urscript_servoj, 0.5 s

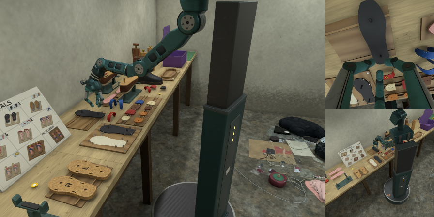R joints -12 42 52 34 -72 121, 612 171 892, -1 0 -100, -39 -92 1, 26, tips 0 -21 152, 18 11 153, -19 11 152. Torso joints 738. Base. Camera -455 920 1465, 54 -72 -44, -80 -60 0
servoj([-0.2088, 0.7251, 0.9147, 0.5851, -1.2562, 2.1061])
rq_move(210)
set_thumb([0.000, -0.021, 0.152])
set_index([0.018, 0.011, 0.153])
set_middle([-0.019, 0.011, 0.152])
set_torso([0.738])
set_base([0.000, 0.000, 0.0000])

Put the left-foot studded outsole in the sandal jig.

servoj([-0.2054, 0.7227, 0.8561, 0.5981, -1.2038, 2.0655])
set_index([0.019, 0.011, 0.152])
